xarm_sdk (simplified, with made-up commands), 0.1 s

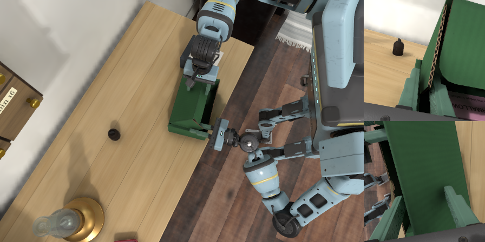R 498 -17 177, 3 22 -98, 98 -21 -1, 58. L 505 115 113, 97 -23 -9, -23 -97 0, 16. Base. Camera 535 393 1104, 2 -29 -96, -100 -6 0
right.set_servo_cartesian([498.0, -16.9, 176.6, -179.2, -12.7, 77.9])
right.set_gripper_position(445)
left.set_servo_cartesian([504.8, 114.5, 112.8, -179.5, -85.0, -13.9])
left.set_gripper_position(121)
base.move(0.0, 0.0, 0.0)

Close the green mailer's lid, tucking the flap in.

right.set_servo_cartesian([498.7, -17.0, 175.6, -179.4, -12.6, 77.9])
right.set_gripper_position(443)
left.set_servo_cartesian([496.5, 116.6, 114.2, -179.6, -85.0, -13.8])
base.move(0.2, 0.1, 0.0)
